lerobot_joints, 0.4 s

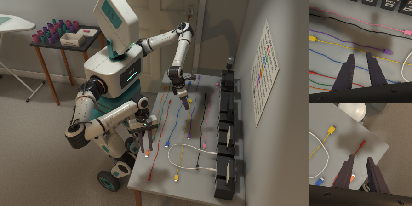R joints 101 60 -88 126 -95 102 -71, 411 -287 171, 21 -21 -96, -71 -71 0, 31. L joints 120 20 -112 107 -80 81 -58, 448 98 161, 22 19 -96, 65 -76 0, 29. Torso joints 285. Base. Camera 831 -906 1159, -38 63 -68, 87 50 -2
{"right_j1.pos": 100.6, "right_j2.pos": 59.6, "right_j3.pos": -87.8, "right_j4.pos": 125.6, "right_j5.pos": -95.1, "right_j6.pos": 102.2, "right_j7.pos": -71.0, "right_grip.pos": 24, "left_j1.pos": 119.9, "left_j2.pos": 19.6, "left_j3.pos": -112.3, "left_j4.pos": 107.1, "left_j5.pos": -80.4, "left_j6.pos": 80.8, "left_j7.pos": -58.3, "left_grip.pos": 22, "t1.pos": 285.3, "forward.pos": 0.0, "left.pos": 0.0, "turn_left.pos": 0.0}

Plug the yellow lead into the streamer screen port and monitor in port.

{"right_j1.pos": 100.6, "right_j2.pos": 59.7, "right_j3.pos": -87.8, "right_j4.pos": 125.6, "right_j5.pos": -95.2, "right_j6.pos": 102.2, "right_j7.pos": -71.0, "right_grip.pos": 24, "left_j1.pos": 119.9, "left_j2.pos": 19.6, "left_j3.pos": -112.3, "left_j4.pos": 107.1, "left_j5.pos": -80.4, "left_j6.pos": 80.8, "left_j7.pos": -58.3, "left_grip.pos": 22, "t1.pos": 285.3, "forward.pos": -4.6, "left.pos": -0.2, "turn_left.pos": 11.9}
